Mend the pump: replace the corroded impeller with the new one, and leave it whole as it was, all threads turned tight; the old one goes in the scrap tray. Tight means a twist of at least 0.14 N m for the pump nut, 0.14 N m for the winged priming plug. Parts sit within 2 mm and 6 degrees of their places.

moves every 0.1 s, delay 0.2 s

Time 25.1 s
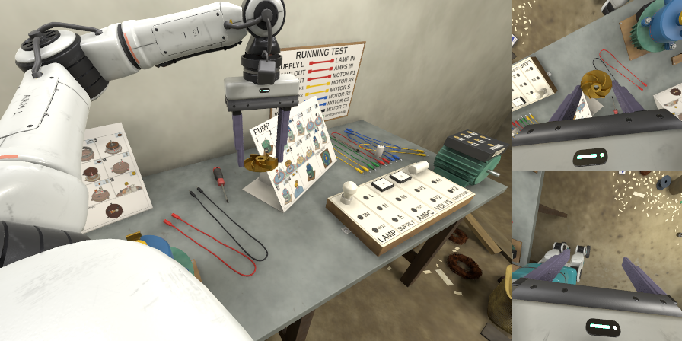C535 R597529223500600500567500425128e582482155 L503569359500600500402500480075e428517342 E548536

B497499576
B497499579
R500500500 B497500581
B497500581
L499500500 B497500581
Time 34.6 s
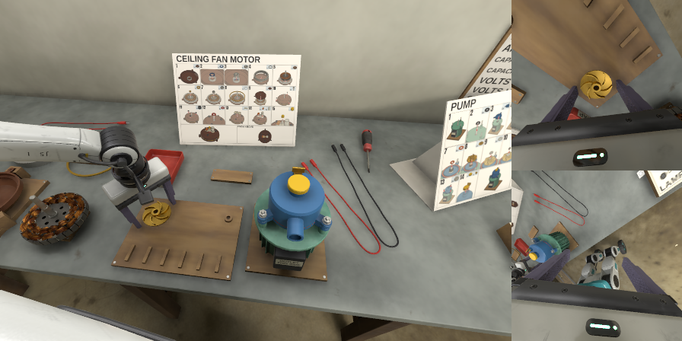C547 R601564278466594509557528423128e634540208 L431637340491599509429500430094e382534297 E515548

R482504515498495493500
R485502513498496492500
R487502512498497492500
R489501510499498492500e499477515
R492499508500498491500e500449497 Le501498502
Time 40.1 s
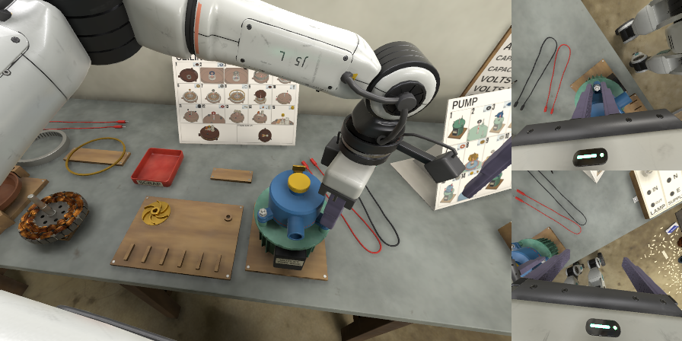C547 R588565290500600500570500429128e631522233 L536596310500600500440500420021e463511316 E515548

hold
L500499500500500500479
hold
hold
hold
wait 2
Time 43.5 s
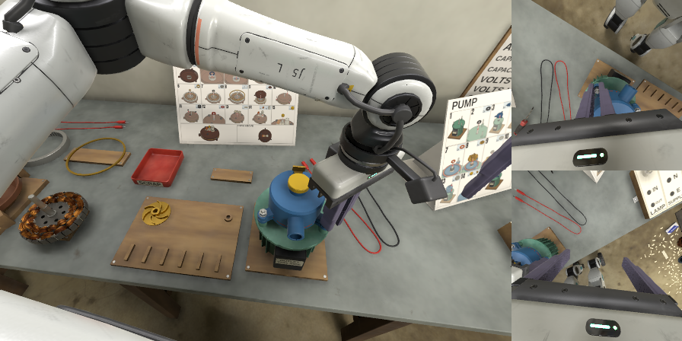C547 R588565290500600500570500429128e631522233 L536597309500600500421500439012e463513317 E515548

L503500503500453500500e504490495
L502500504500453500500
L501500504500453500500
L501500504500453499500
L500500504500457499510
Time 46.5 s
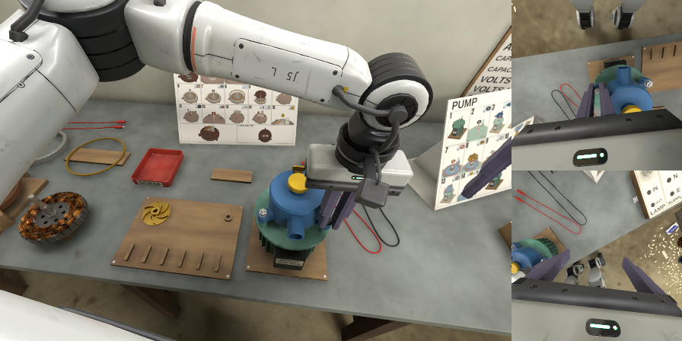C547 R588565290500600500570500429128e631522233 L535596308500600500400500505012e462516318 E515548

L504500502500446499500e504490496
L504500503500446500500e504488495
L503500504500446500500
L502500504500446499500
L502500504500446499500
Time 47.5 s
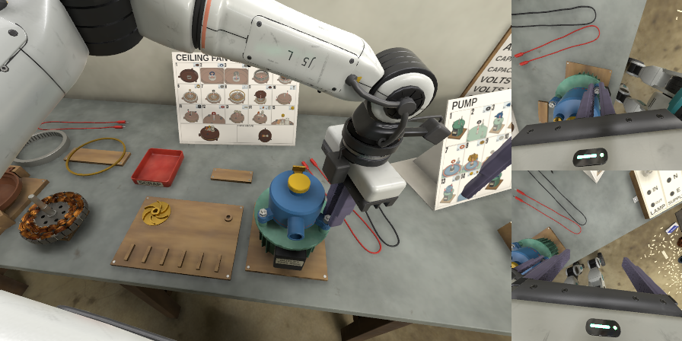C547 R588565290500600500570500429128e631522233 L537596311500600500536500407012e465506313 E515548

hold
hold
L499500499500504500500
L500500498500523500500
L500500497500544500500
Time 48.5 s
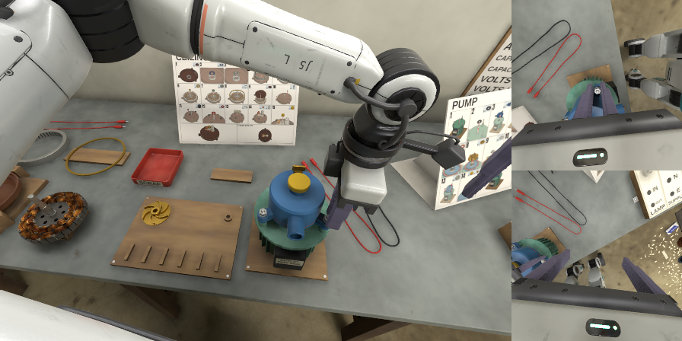C547 R588565290500600500570500429128e631522233 L537596310501600500455500411018e464512316 E515548

L496500498500554501500
L496500499500554500500
L496500499500550500482
L498500500500531500500
hold
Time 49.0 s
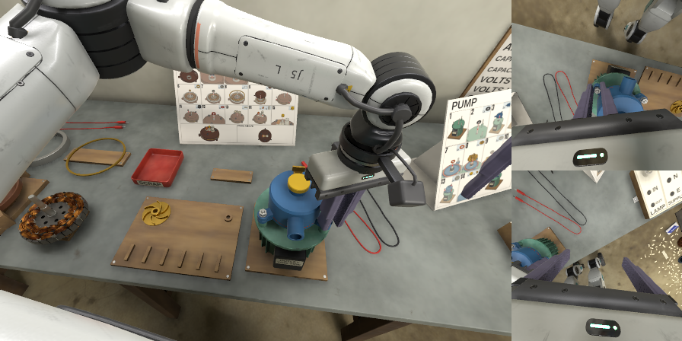C547 R588565290500600500570500429128e631522233 L535596308500600500400500503018e461516318 E515548

hold
L500500500500500500500
hold
L501500500500496500500
L502500500500477500500
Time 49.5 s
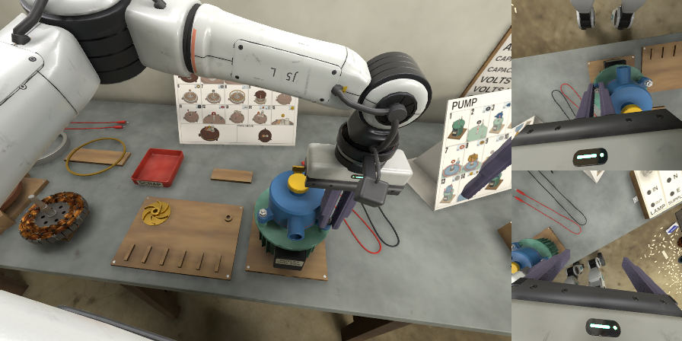C547 R588565290500600500570500429128e631522233 L535596308500600500401500512012e461517318 E515548

L504500500500456500500e504491496
L504500501500447500500
L504500502500446500500
L504500503500446500500
L503500503501446500500
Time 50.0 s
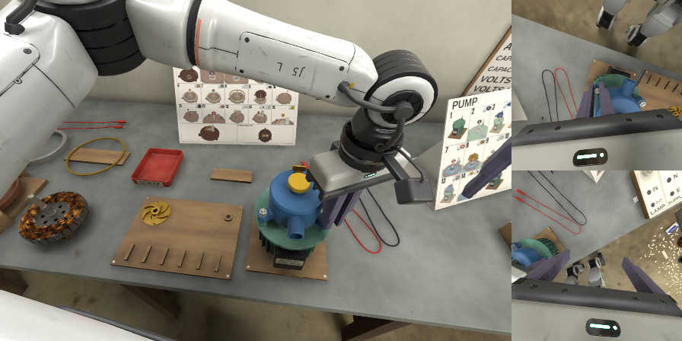C547 R588565290500600500570500429128e631522233 L536596309500600500420500440012e463513317 E515548

L503500504501446499500e503490496
L502500504501446499500e503488495
L501500505500446499500e503488495
L501500504500450500500
L501500503501469500500
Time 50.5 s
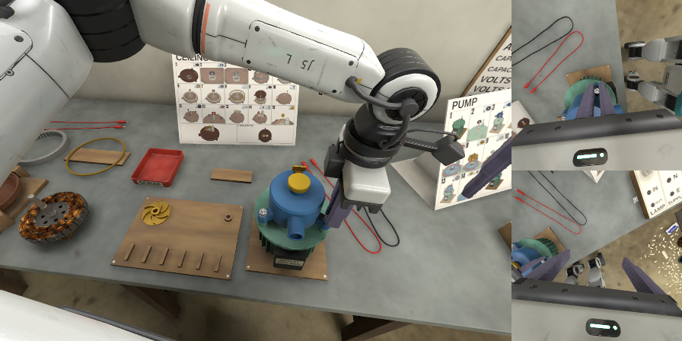C547 R588565290500600500570500429128e631522233 L537596311500600500512500401012e465508314 E515548

L501500502501489500500
hold
hold
L501500501500501499510
L501500501500501499506
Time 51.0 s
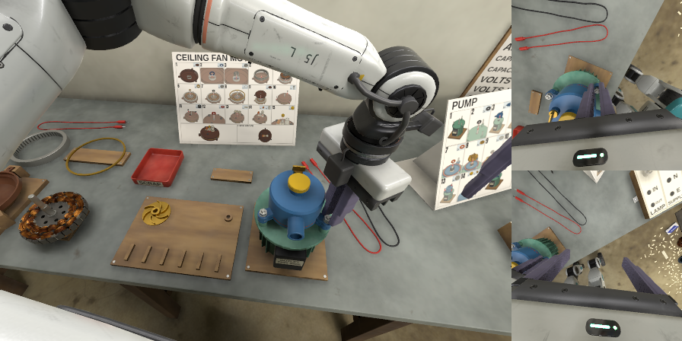C547 R588565290500600500570500429128e631522233 L537596311499600500540500408012e466506313 E515548

hold
hold
hold
hold
L500500499500513500500
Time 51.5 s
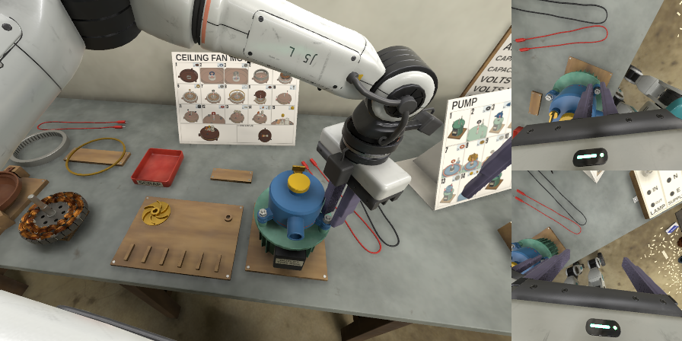C547 R588565290500600500570500429128e631522233 L537596311500600500539500408018e465506313 E515548

L501500497500535500500
L500501496500549500500
L499501496501554500500
L499500496500555500500
L498500496500554500500
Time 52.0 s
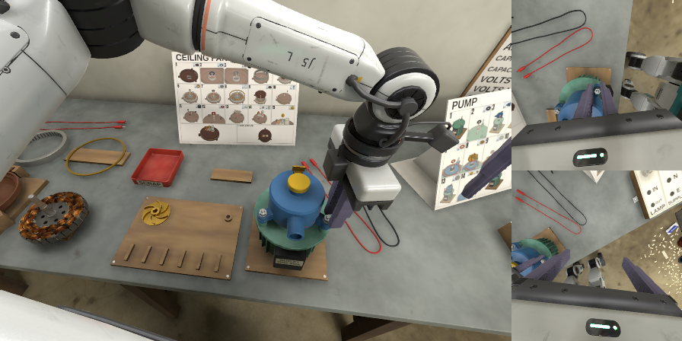C547 R588565290500600500570500429128e631522233 L537596310500600500474500404018e464510315 E515548

L497500497500554500500e497506503
L497500498500554500500
L496500498500554501500
L496500498500554501500
L497500500500542500482
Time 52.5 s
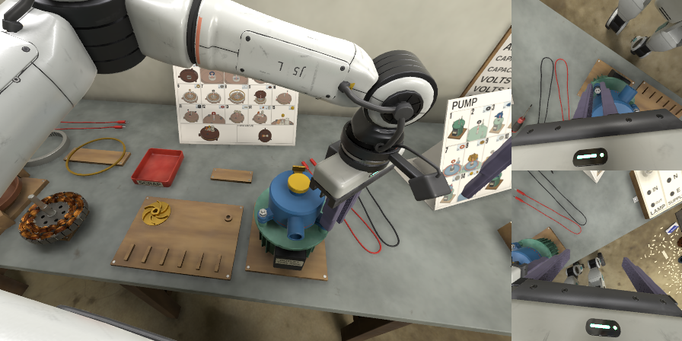C547 R588565290500600500570500429128e631522233 L536596309500600500407500464018e462515318 E515548

L498500500500520500500
hold
hold
hold
hold
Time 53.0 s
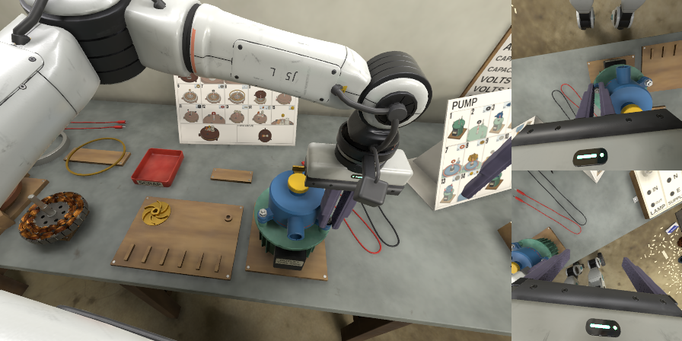C547 R588565290500600500570500429128e631522233 L535596308500600500401500513012e461517318 E515548

L501500500500487500500
L503500500500465500500e504493497
L504500501500451500500
L504500501500447500500
L504500502500446500500
L504500503500445500500e504489495
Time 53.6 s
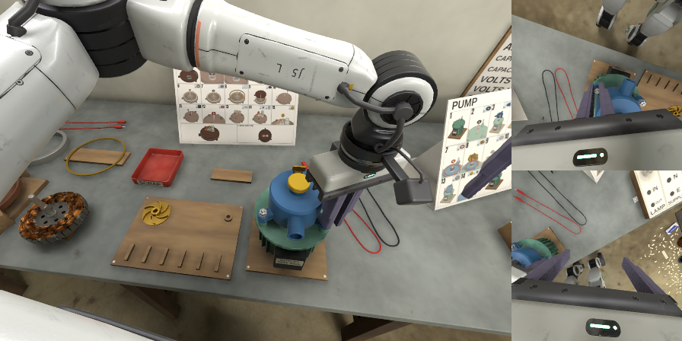C547 R588565290500600500570500429128e631522233 L536596309500600500420500440012e463514317 E515548

L503500504500445499500
L502500504501446499500
L502500504501446500500
L501500505500446500500
L500500504500458500510
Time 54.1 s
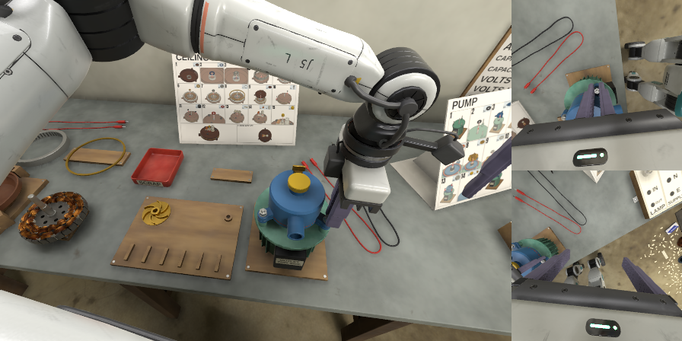C547 R588565290500600500570500429128e631522233 L537596310500600500502500400012e465509315 E515548

L501500502501481499506
L501500501501496499500
hold
hold
hold
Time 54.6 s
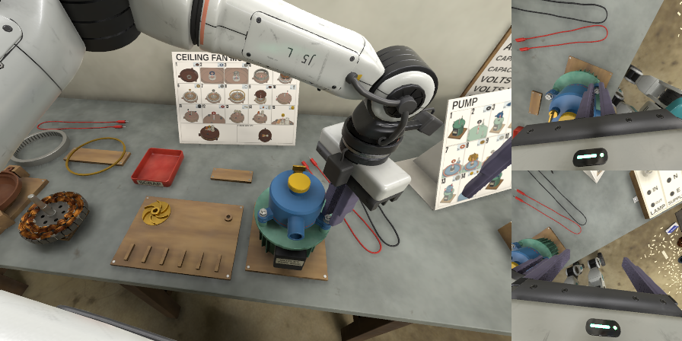C547 R588565290500600500570500429128e631522233 L537596311500600500539500408018e465507314 E515548

L500500499500513500500
L500500498500535500500e500504502
L500500496500549501500
L499500496500554500500
L499501496500554500500
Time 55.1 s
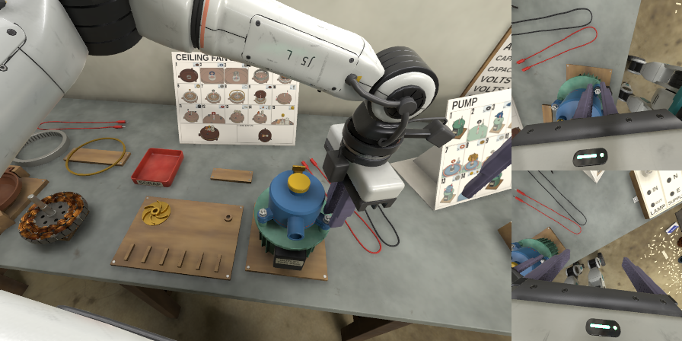C547 R588565290500600500570500429128e631522233 L537596310500600500484500401018e465509315 E515548

L498500497500554500500
L497500497500554500500
L497500497500554500500
L496500498500555501500e497505502
L496500499501555501500e497504502
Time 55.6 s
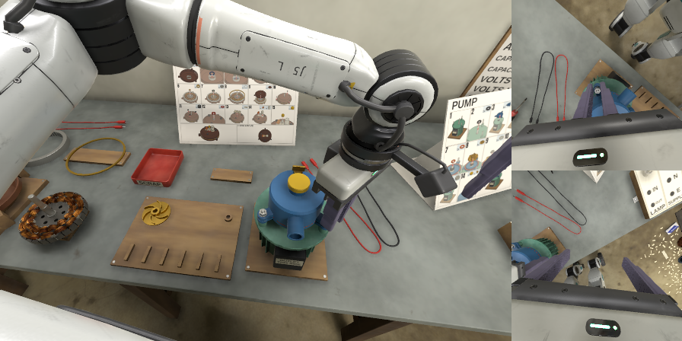C547 R588565290500600500570500429128e631522233 L536596309501600500411500455018e462515317 E515548

L497500500500542500482e496504502
L498500500500519500500
L500500500500504500500
hold
hold
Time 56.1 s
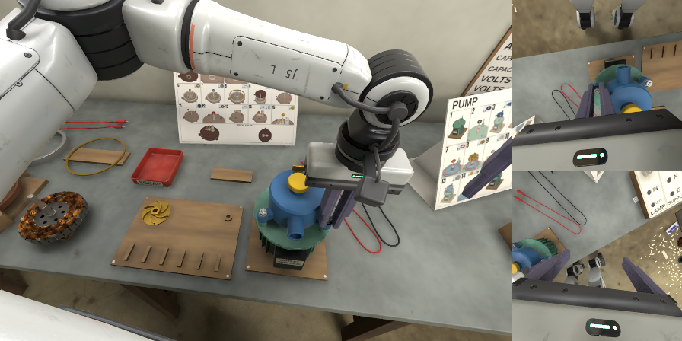C547 R588564290500600500570500429128e631522233 L535596308500600500401500513012e461516318 E515548

hold
L501500500500487500500
L503500500500465500500
L504500500500451500500
L504500501500447500500
L504500502500446500500
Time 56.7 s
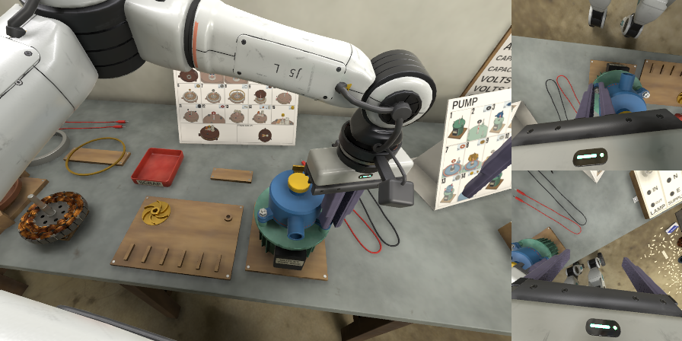C547 R588564290500600500570500429128e631522233 L536596309500600500409500458012e463514317 E515548

L504500503500446499500
L503500504500446499500e503489496
L503500504500445499500
L502500504500445499500
L501500505500446500500
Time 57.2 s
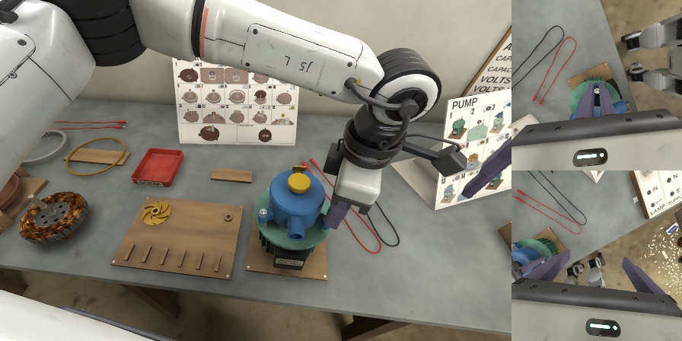C547 R588565290500600500570500429128e631522233 L537596310500600500481500402012e465510315 E515548

L501500504500459500510
L501500502501481500505
L501500501501495499500
hold
hold
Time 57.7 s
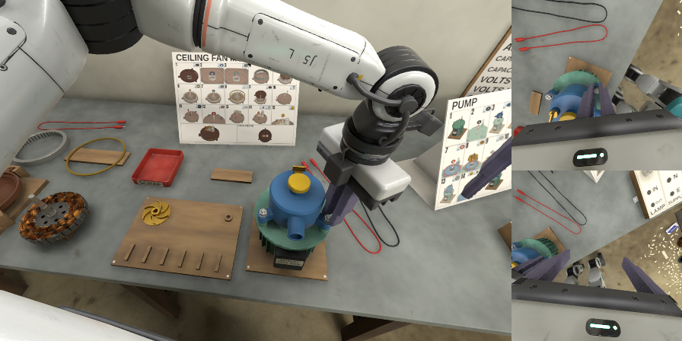C547 R588565290500600500570500429128e631522233 L537596311500600500539500408022e465507314 E515548

hold
L500500499500513500500
L501500498500535500500
L500500497500550501500e500506502
L500500496500554500500
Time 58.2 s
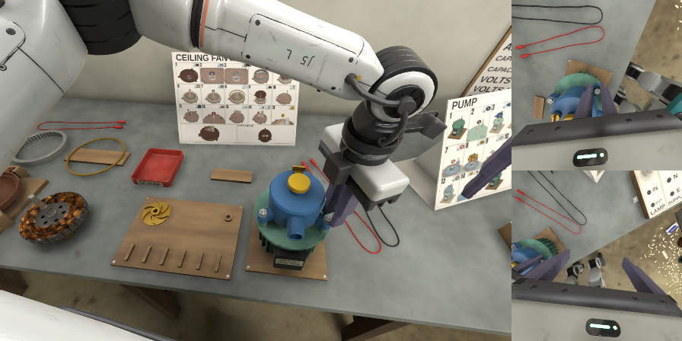C547 R588565290500600500570500429128e631522233 L537596311500600500515500401017e465509315 E515548

L499500496500554500500
L498500496500554500500
L497501497500554500500
L496500497500554500500
L496500498500555500500
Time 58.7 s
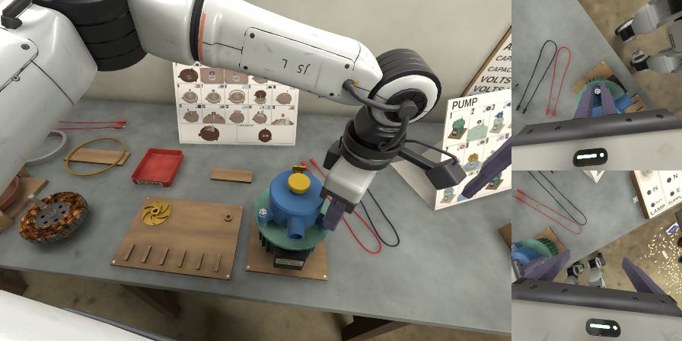C547 R588565290500600500570500429128e631522233 L536596309500600500416500446017e463514317 E515548

L496500499500555500500e497504502
L497500500500542500483e498502501
L498500500501519500500
hold
L500500500500500501500
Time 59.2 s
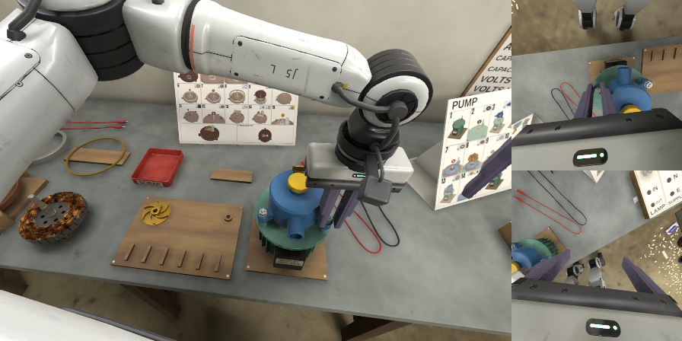C547 R588565290500600500570500429128e631522233 L535596308501600500401501513017e461516318 E515548

hold
hold
L501500500500487500500
L503500500500465500500
L504500501500451500500
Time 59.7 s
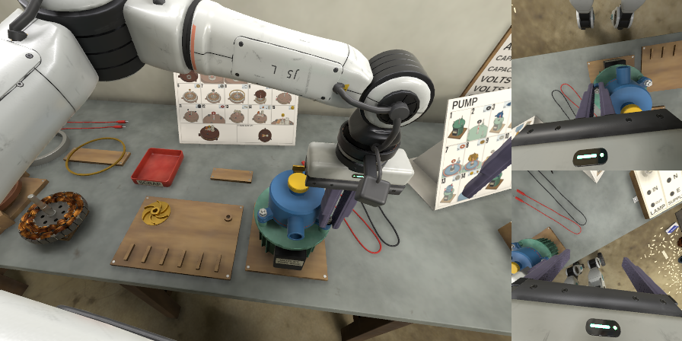C547 R588565290500600500570500429128e631522233 L535596308500600500400500505012e462516318 E515548

L504500502500447499500
L504500503500446499500
L504500503500445500500e504490496
L503500504500445500500e504489495
L502500504501446499500
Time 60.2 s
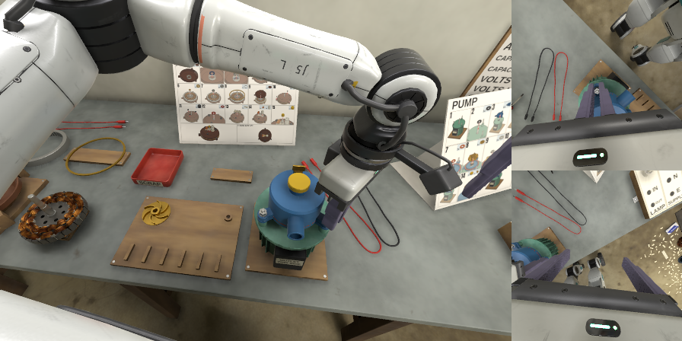C547 R588565290500600500570500429128e631522233 L537596309500600500443500418012e464512316 E515548

L501500505501446499500
L500500505500446500500
L500500504500458500500
L500500502501481500500
L501500501501496500500
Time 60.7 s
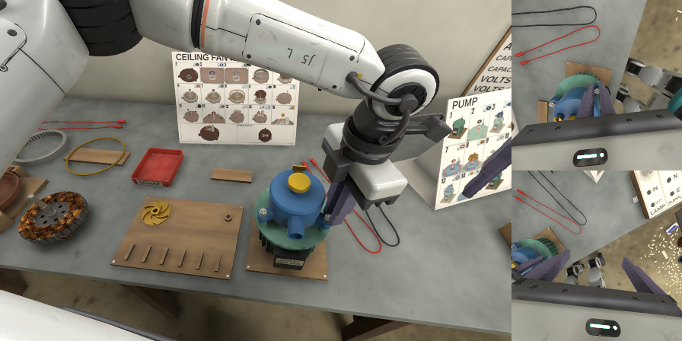C547 R588564290500600500570500429128e631522233 L537596311500600499535499406012e465507314 E515548

hold
hold
L501500501500500500510
L501500501500500500506
hold
hold
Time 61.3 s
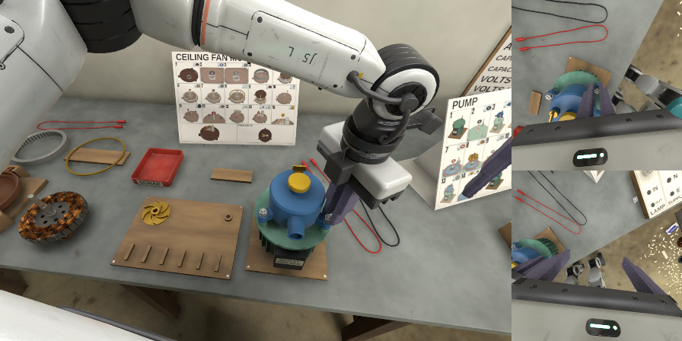C547 R588564290500600500570500429128e631522233 L537596311500600500539500408012e465507314 E515548

hold
hold
hold
hold
L500500499500513500500
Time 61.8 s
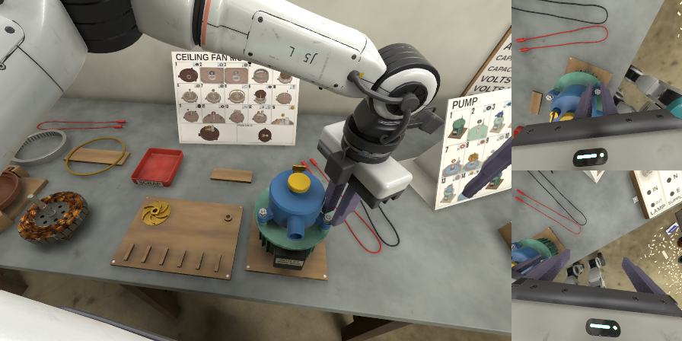C547 R588564290500600500570500429128e631522233 L537596312500600500539500408018e465507314 E515548

L500500497500535500500
L500500496500550500500e498506503
L500500496500554500500
L499501495500554500500
L498500496500554500500
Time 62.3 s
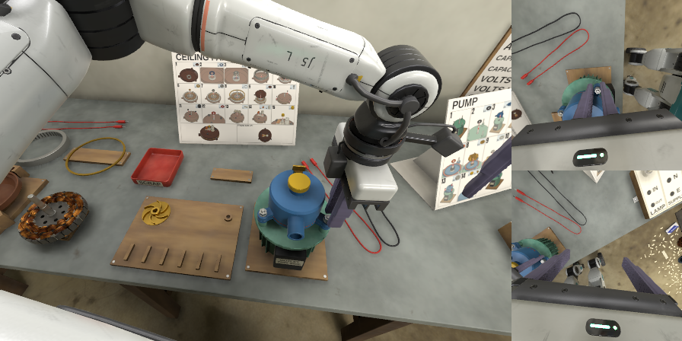C547 R588565290500600500570500429128e631522233 L537596310500600500474500404018e464510315 E515548

L497500497500554500500
L497500498500554500500
L496500498500554500500e496505503
L496500499500555500500
L497500500500542500482
